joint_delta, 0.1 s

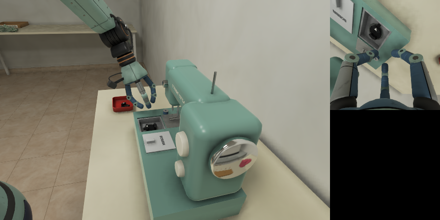R joints -42 17 107 -43 52 -21, 416 233 117, 33 -27 -90, 5 96 -27, 35, tips 0 -26 146, 22 13 146, -22 13 146. Torso joints 157. Base. Camera 293 -342 447, 27 81 -52, 95 -30 2

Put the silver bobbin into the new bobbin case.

R465564439439620474501i500500500m500500500
